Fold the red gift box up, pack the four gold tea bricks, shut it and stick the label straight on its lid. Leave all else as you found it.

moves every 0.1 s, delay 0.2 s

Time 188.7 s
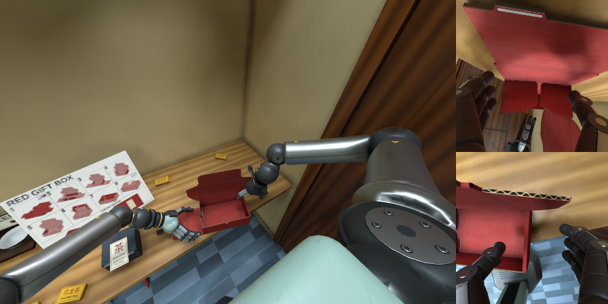C541 R526661358483596521592508539090t500450645i523549647m500557647r477555647e606562327 L458683334572565524468500595111t500565645i523436646m500436647r477436647e391595251

R507504540484490509500m500497500r500497500
R494503541491494506500m500497500r500497500
R487501537497498503500m500497500
R483501523499500502500m500497500 L499499498
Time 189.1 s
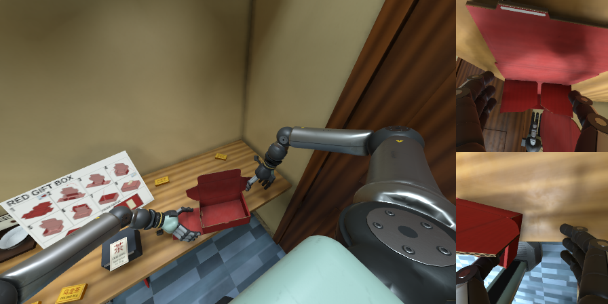C541 R534662374470595491582530549087t500449645i523549647m500554647r477552647e600563332 L458683334572565524468500595111t500566645i523436646m500436647r477436647e390595251

R482501508499500502500
R481502495500500502500
R484503487500500503500m500499500
R495503478499500504500
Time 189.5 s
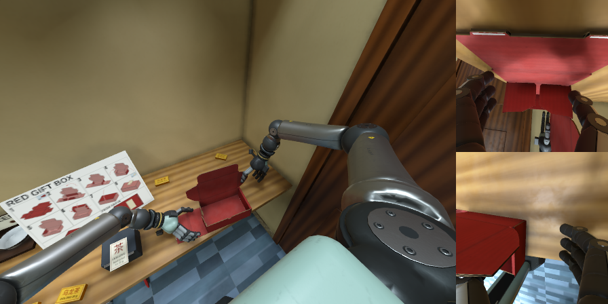C541 R527663383467594488580535549084t500449645i523549647m500551647r477550647e593565336 L458683334572565524468500595111t500566645i523436646m500436647r477436647e391595251

R506503473499501503500
R508503476500501503500
R503503481499500503500
R499503485499500503500
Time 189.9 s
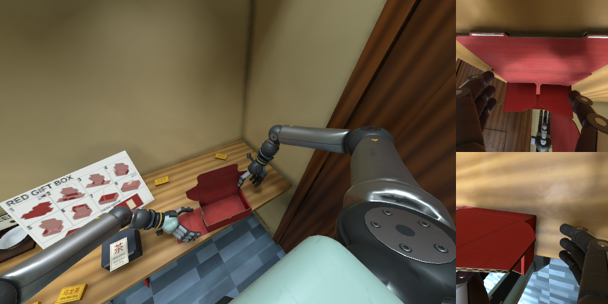C541 R525664375463592487579538548084t500449645i523549647m500550647r477550647e597566333 L458683334572565524468500595111t500566645i523436646m500436647r477436647e391595251

R495503487499500503500
R493502487499500504500
R490500488499500504500
R486498490
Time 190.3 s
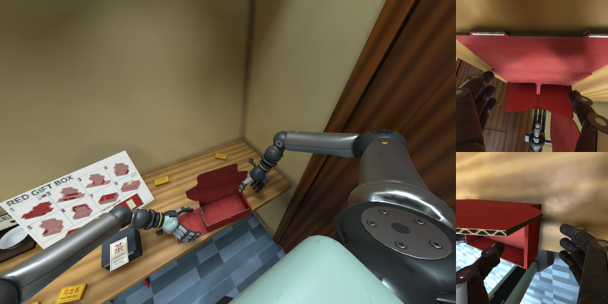C541 R525666369459590487577542548084t500449645i523549647m500550647r477550647e601566330 L458683334572565524468500595111t500566645i523436646m500436647r477436647e391595251

R483496491
R480496492e490500508
R480496495
R479496499
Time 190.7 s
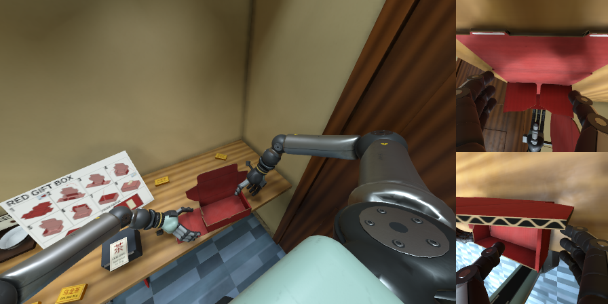C541 R518666364456588486576546547084t500449645i523549647m500550647r477550647e600566331 L458683334572565524468500595111t500566645i523436646m500436647r477436647e391595251

R479497502
R480497507
R482497510
R486498511
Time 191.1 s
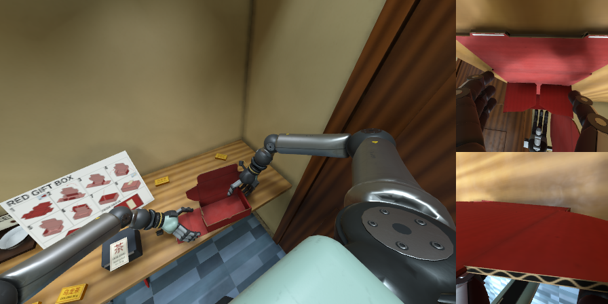C541 R510665364456588485576546547084t500449645i523549647m500550647r477550647e596567334 L458683334572565524468500595111t500566645i523436646m500436647r477436647e391595251

R491500510
R494500508
R496500506
R498500504
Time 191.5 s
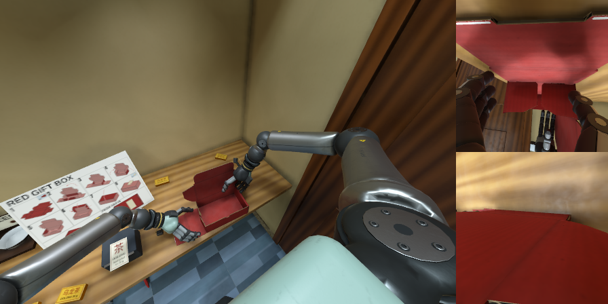C541 R504665369456589485576545547084t500449645i523549647m500550647r477550647e590569337 L458683334572565524468500595111t500566645i523436646m500436647r477436647e391595251

R499500502i500501499
hold
hold
Ri500502500r500501500
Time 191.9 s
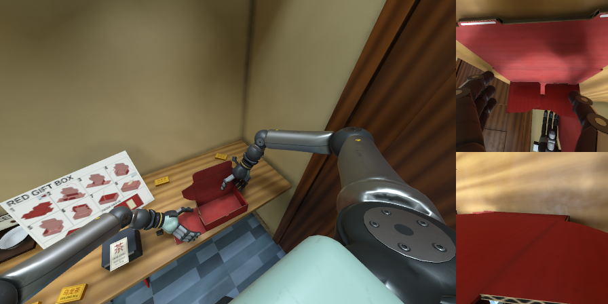C541 R503665371456589485576545547084t500449645i523549647m500550647r477549647e588569338 L458683334572565524468500595111t500566645i523436646m500436647r477436647e391595251

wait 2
Rr500502500
hold
R502499496
R509498486
R519497476r500502500
R527499475i500499500r500501500
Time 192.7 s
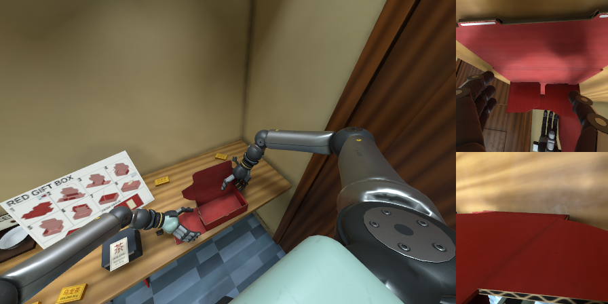C541 R504665370456589486576545547084t500449645i523550646m500550647r477549647e589569338 L458683334572565524468500595111t500566645i523436646m500436647r477436647e391595251

R532501481
R532500494r500499500
R529497503
R531494500
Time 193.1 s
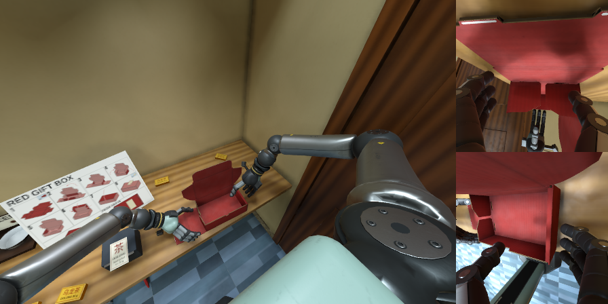C541 R518665363456589486576545547084t500449645i523550646m500550647r477551647e602566330 L458683334572565524468500595111t500566645i523436646m500436647r477436647e391595252

R532492493
R520493492
hold
hold
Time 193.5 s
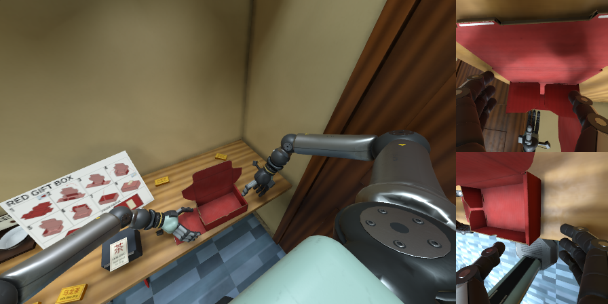C541 R529663362456589486576545547084t500449645i523550646m500550647r477550647e608563325 L458683334572565524468500595111t500566645i523436646m500436647r477436647e391595251

hold
hold
hold
R501499497 L500498497
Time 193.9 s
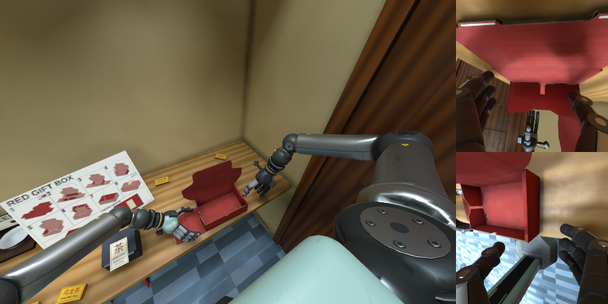C541 R529662361456588486576546547084t500449645i523550646m500550647r477550647e609563324 L458683334572565524468500595111t500566645i523436646m500436647r477436647e391595251

L500497497
R500500498
hold
hold
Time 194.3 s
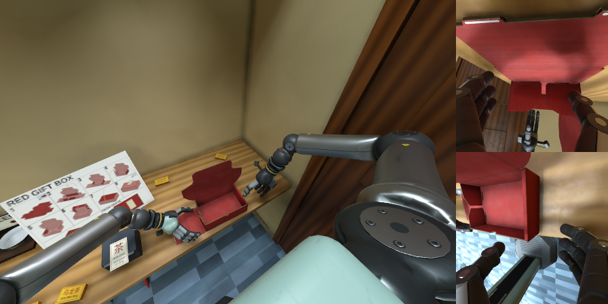C541 R530662361456588486576545547084t500449645i523550646m500550647r477550647e609562324 L458683333572565524468500595111t500566645i523436646m500436647r477436647e390595251

hold
L498489497t500496500i500504500m500503500r500503500
L497478497t500495500i500505500m500505500r500504500
L499474497499498503500t500495500i500505500m500505500r500504500
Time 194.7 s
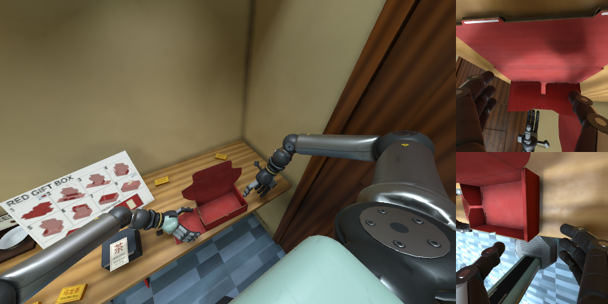C541 R530663361456588486576546547084t500449645i523550646m500550647r477550647e609563324 L458682333572565524468500595111t500566645i523436646m500436647r477436647e390595251

L504474497496496507500i500504500m500505500r500504500
L509470494493495511500t500498500i500503500r500504500
L515466492491494514500t500498500
L521471493492494516500t500501500r500501500
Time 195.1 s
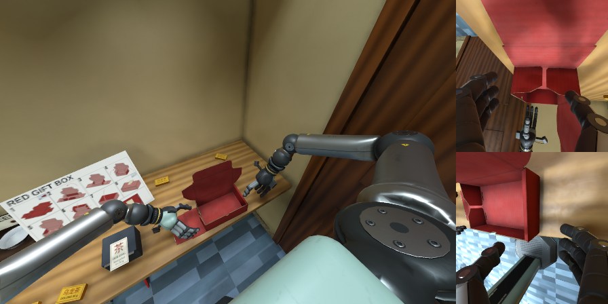C541 R530663361456589486576545547084t500449645i523550646m500550647r477550647e609563324 L459672333567570525464502593100t500560645i523442646m500442647r477441647e386590249

L528480496492496516500t500496501i500504501m500504501r500503501
L535488500492498515500t500500499i500501500m500501500r500501500
L539495503493499514500t500498500i500501500m500501500
L538503505494500513500i500499500m500499500
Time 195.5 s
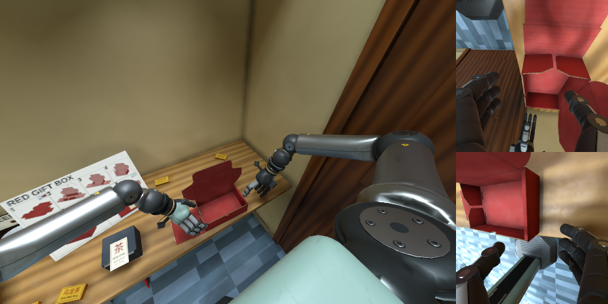C541 R530663361456588486576545547084t500449645i523550646m500550647r477550647e609563325 L468661331547586519456504590096t500559646i523445647m500445647r477444647e388581257

L533510506495500510500
L525519508497500506500m500499500
L517528510
L509533511500500501500
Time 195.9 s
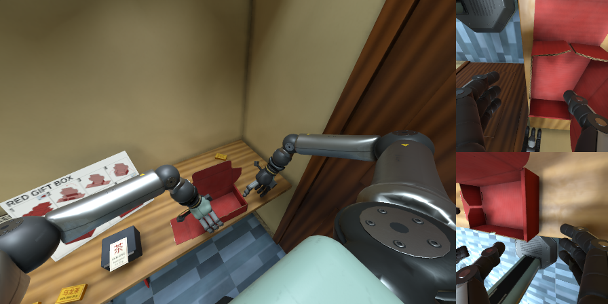C541 R529663361456588486576546547084t500449645i523550646m500550647r477550647e608563324 L483664333532594512455504589096t500558645i523444647m500444647r477444647e406577273

R500498500 L505534510
R504498506499501498500 L503528508
R510498515498504495500 L501522505
R515497525497507491500 L499516502
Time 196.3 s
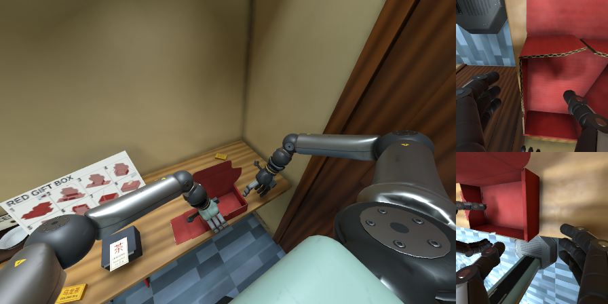C541 R530662362457589485576545546084t500449645i523550646m500550647r477550647e608563325 L487679339530595511455504589096t500558645i523444647m500444647r477444647e421584277

R518497531497508489500 L499512500
R516497528497507490500 L499512499
R512497519498505492500 L500511498
R506497509 L499507497
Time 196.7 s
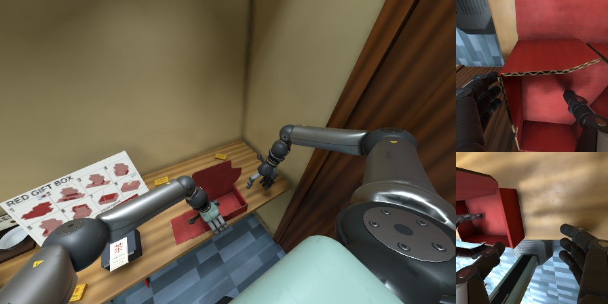C541 R537662373466593485585537537084t500449645i523550646m500550647r477550647e603563329 L487685340530595511455504589096t500558645i523444647m500444647r477444647e423587277

R502499502 L499507497
hold
hold
R499500500
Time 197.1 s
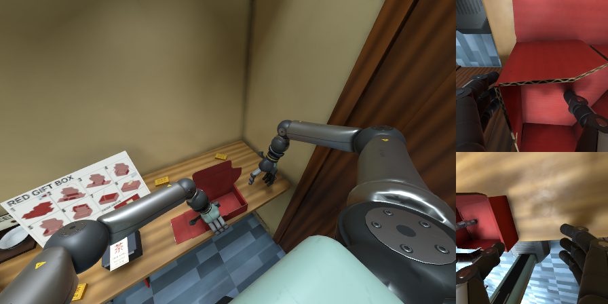C541 R539662378471594485588533534084t500449645i523550646m500550647r477550647e599564332 L487687341529595514455501589096t500558645i523444647m500444647r477444647e423588277

hold
R498500505 L499506497
R497500514 L499508497
R493500526e475501517 L499509498
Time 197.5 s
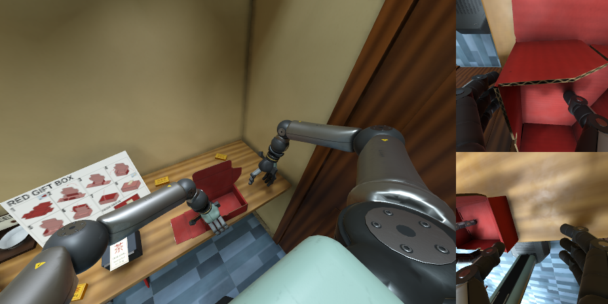C541 R539662378471594485588533534084t500449645i523550646m500550647r477550647e599564333 L487687341529595514455500589096t500558645i523444647m500444647r477444647e423588277

R487501537500499499500
R482501540
R480501536500500500500e450499524
R481501526e459495518
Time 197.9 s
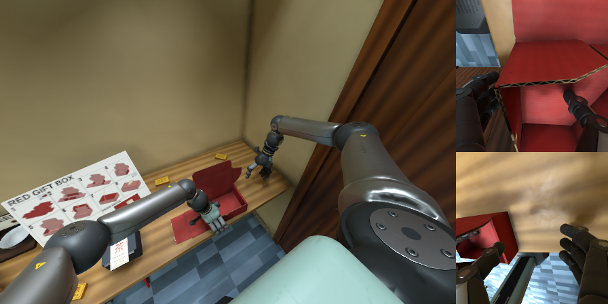C541 R534662393471595485588532535084t500449645i523550646m500550647r477550647e583565342 L487687341529595516454499589095t500557645i523444647m500444647r477444647e423588277

R481501512500500501500e473497509
R482502497499500503500
R484502490499500503500 L499508497495501498500t500502501
R492503483499500503500
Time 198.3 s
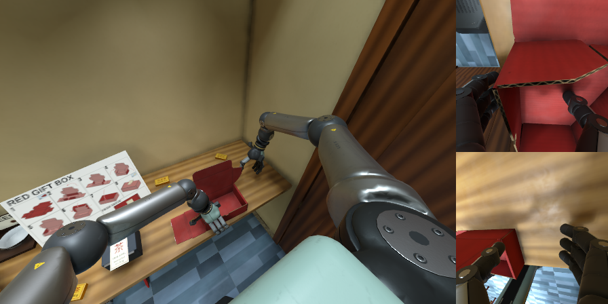C541 R526663399469594483587535535084t500449645i523550646m500550647r477550647e572564346 L488687341529594516454499589095t500557645i523444647m500444647r477444647e423588277

R505503476499500503500
R512504476498501503500
R509504480498500503500 L499509497
R504504484499500502500 Lt500502501
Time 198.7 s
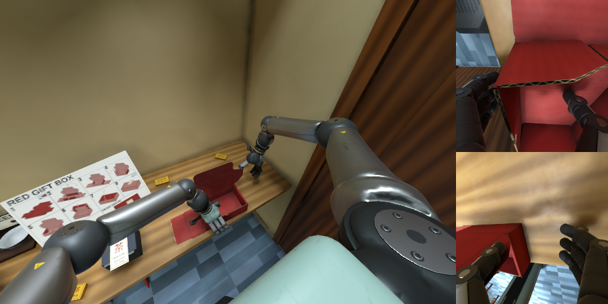C541 R526664392466592482586539534084t500449645i523550646m500550647r477550647e578565344 L488687341529594516454499589095t500557645i523444647m500444647r477444647e423588277

R500504485499500503500
R497503485498499503500
R494502485497499504500t500499500
R489500486498499503500
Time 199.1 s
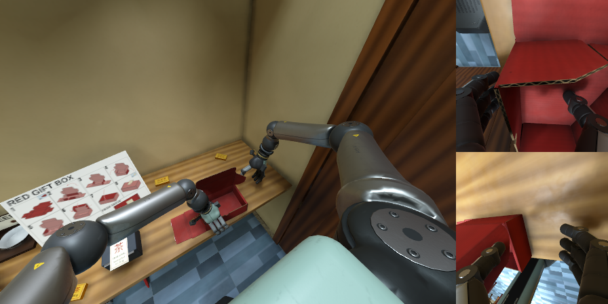C541 R527666385461590481585543532083t500449645i523550646m500550647r477550647e586565340 L487687341529594516454499589095t500557645i523444647m500444647r477444647e423588277

R486499487 Lt500503500
R482497489t500497500
R480497491t500496500
R478497493500499501500
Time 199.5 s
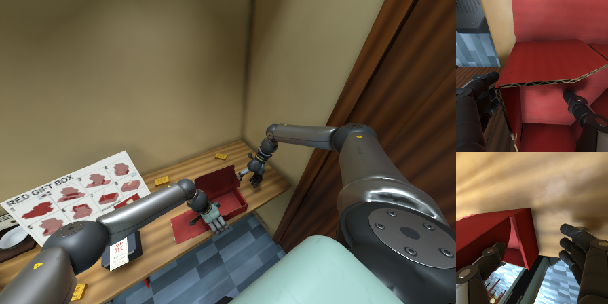C541 R521666380459589479583546531082t500451645i523550646m500550647r477550647e588566339 L487687341529594516454499589096t500558645i523444647m500444647r477444647e423588277

R476497496t500494500
R475497502t500494499
R476498507
R481499510t500495499
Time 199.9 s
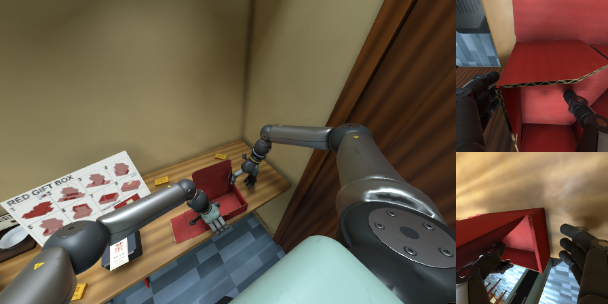C541 R513665378458588478582547532083t500450645i523550646m500550647r477550647e586567340 L487687341529594516454499589096t500558645i523444647m500444647r477444647e423588277

R485500511
R490500510 Lt500502501
R493500508t500498500
R496500505t500499500 Lt500501501
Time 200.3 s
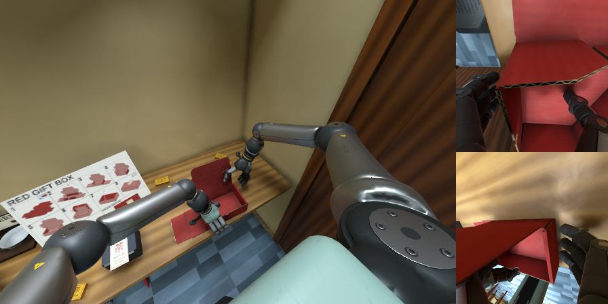C541 R506664382458588478582547532086t500446644i523550646m500550647r477550647e577568344 L488687341529594516455499589097t500559645i523444647m500444647r477444647e423588277

R497500503
R498500502t500500501 Lt500498501
hold
Rt500501501 Lt500497501
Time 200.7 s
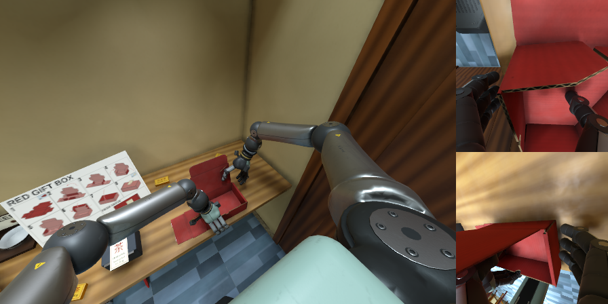C541 R505665384458588478582547532086t500446644i523550646m500550647r477550647e575568345 L488687341529594516455499589099t500561645i523444647m500444647r477444647e423588277

hold
Rt500501500 Lt500496501
Rt500501500
Lt500496501
Rt500501500 Lt500495501
R506500494
R516498484t500501500 Lt500495501
R527499479 Lt500495501
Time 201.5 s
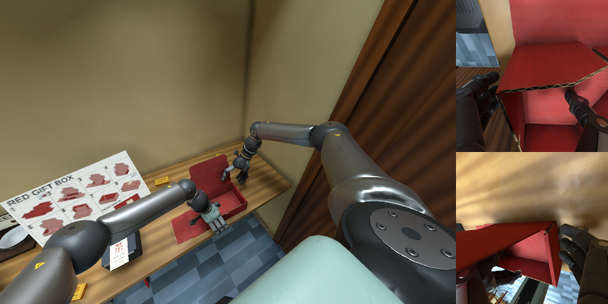C541 R505664384458588478582547532085t500448645i523550646m500550647r477550647e577568344 L487687342529594516455499589098t500560645i523444647m500444647r477444647e423588277

R533501483t500502500
R533502493 Lt500495501
R530500505t500501500
R530497508
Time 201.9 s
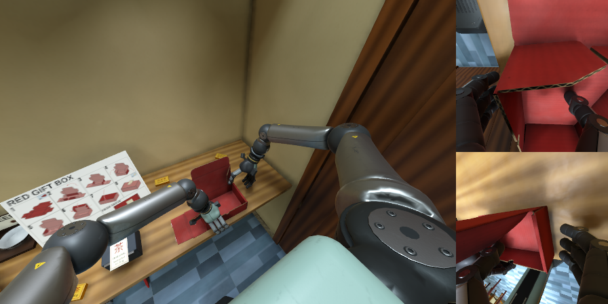C541 R515664377458588479582547532084t500448645i523550646m500550647r477550647e587567340 L487687342529594516455499589097t500559645i523444647m500444647r477444647e423588277

R533493501t500499500 Lt500494502
R529492496
R515495497
hold
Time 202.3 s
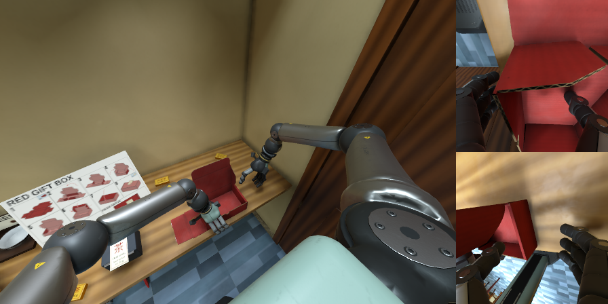C541 R531663378458588479582547532084t500449645i523550646m500550647r477550647e596564335 L488687341529594516455499589097t500559645i523444647m500444647r477444647e423588277

Lt500493502
hold
Lt500493501
R500500499 Lt500493501
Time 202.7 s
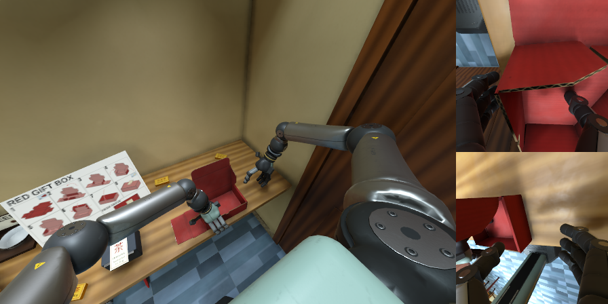C541 R532662378458588478582547532084t500449645i523550646m500550647r477550647e596564335 L487687342529594516455499589097t500559645i523444647m500444647r477444647e423588277

R500500500
hold
hold
Lt500493501
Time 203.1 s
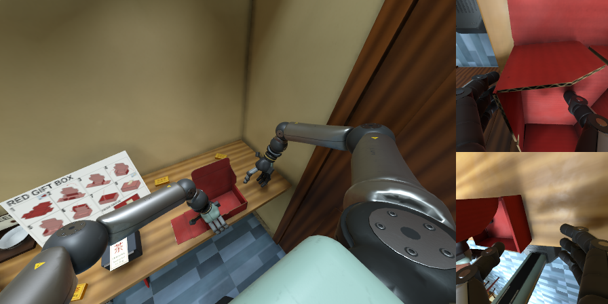C541 R532662379458588478582547532084t500449645i523550646m500550647r477550647e595564335 L487687342529594516455499589096t500558645i523444647m500444647r477444647e423588277

hold
R500500499500501499500t500498500i500502500m500501500r500502500
R504500497499504497500t500494500i500506500m500505500r500505500
R509501494498509494500t500492500i500508500m500508500r500508500
R514501491497515491500
R516501487496520488500i500504500
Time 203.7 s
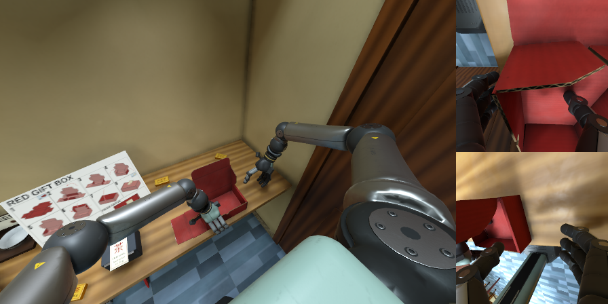C541 R533663378460589479584545529087t500447645i523552647m500551647r477552647e596564335 L487687342529594516455499589096t500558645i523444647m500444647r477444647e423588277

R509500482495523488500
R499499478494524490500
R489498476494525491500
R483499474495526492500
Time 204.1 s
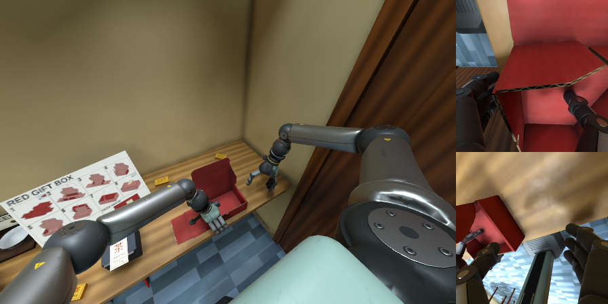C541 R539663373469594484595532502099t500441645i523558647m500558647r477558647e601563331 L487687342529594516455499589096t500558645i523444647m500444647r477444647e423588277

R479498474495526493500
R478498474494526493500
R476498475494526493500e491502507
R475498476495526493500e487501510
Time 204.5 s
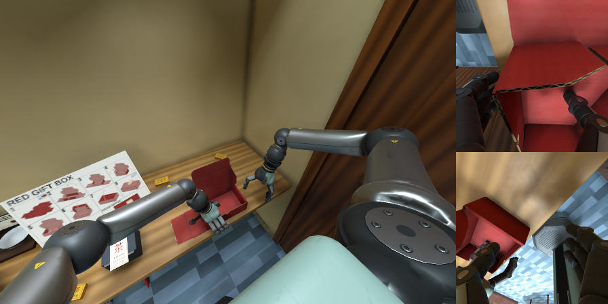C541 R532663361476596487589517459100t500441645i523558647m500558647r477558647e603563330 L487687342529594516455499589096t500558645i523444647m500444647r477444647e423588277

R475498476495526493500 Lt500493502
R474499476494526493500
R474504479495523494500
R477512481496518495500
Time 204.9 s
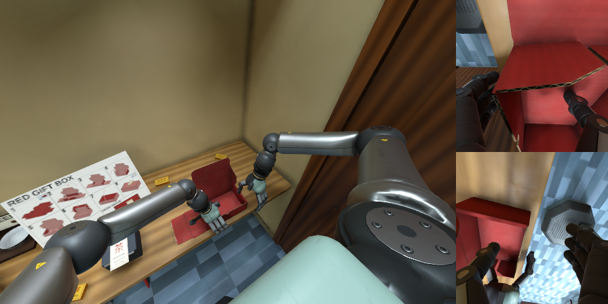C541 R522663350481597488568504427100t500441645i523558647m500558647r477558647e597565334 L487687342529594516455499589096t500558645i523444647m500444647r477444647e423588277

R482522482498510498500
R488528484
R495526488500501500500
R500520491
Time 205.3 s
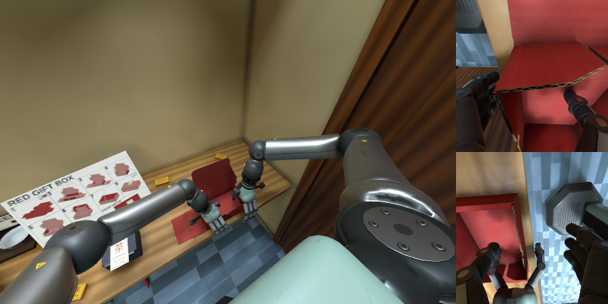C541 R513668343484598487551497414100t500441645i523558647m500558647r477558647e591569337 L488687342529594516455499589096t500559645i523444647m500444647r477444647e424588277

R503511491
R504504490
R504500491
R504499493
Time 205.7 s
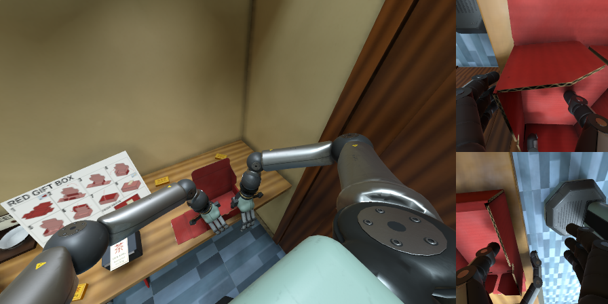C541 R513677338484598487550497413100t500441645i523558647m500558647r477558647e589573337 L487687342529594516455499589096t500558645i523444647m500444647r477444647e423588277

hold
R499500500
R495501506
R491502512
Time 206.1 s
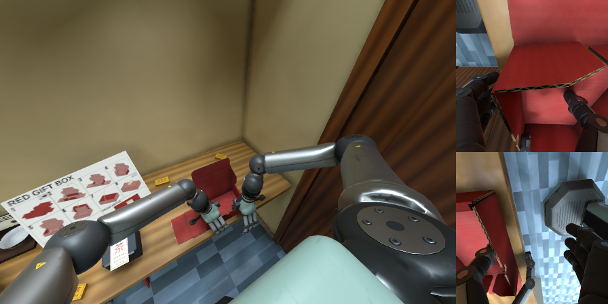C541 R514677336484598487550497413101t500440645i523558647m500558647r477558647e591573336 L487687342529594516455499589096t500558645i523444647m500444647r477444647e423588277

R486504518
R483507521e478503511
R483510521
R485512519
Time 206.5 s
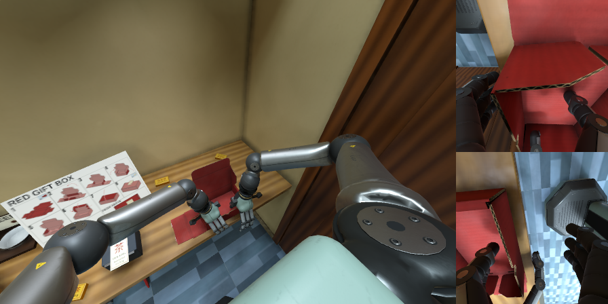C541 R509678342484598487550497413101t500440645i523558647m500558647r477558647e584575339 L487687342529594516455499589097t500559645i523444647m500444647r477444647e423588277

R488512515500500500500
R491510511 Lt500493501
R494510507
R498511503
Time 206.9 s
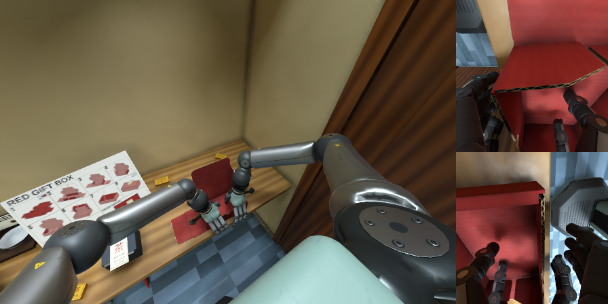C541 R504683350484598487550496414101t500440645i523558647m500558647r477558647e577577342 L487687342529594516455499589096t500558645i523444647m500444647r477444647e423588277

R499511500
R500511499
R501512499t500499500
hold
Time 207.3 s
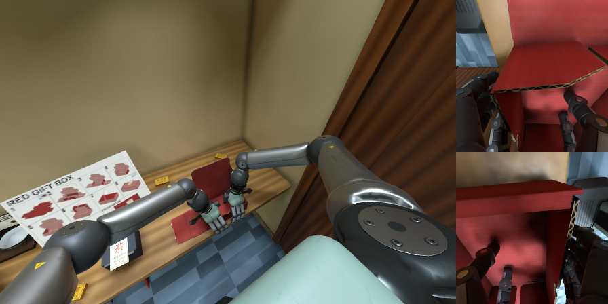C541 R502686352483598488550499413099t500441645i523558647m500558647r477558647e576579342 L487687342529594516455499589097t500559645i523444647m500444647r477444647e424588278

R501510499t500498500
hold
R501509498 L499508495
R499509494t500497501 L497508491
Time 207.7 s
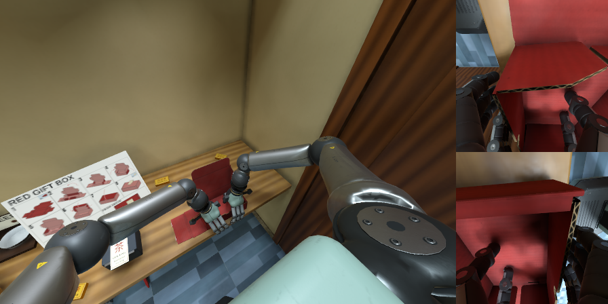C541 R502687352481598491550501413099t500442644i523558647m500558647r477558647e577579342 L487687343529594516455499589098t500560645i523444647m500444647r477444647e424588278

R497509489 L495508486t500491502
R494509481 L491508478
R490508473495498497500 L488507471t500488502
R487507467495497497500t500505502 L486507466495498499500t500487502
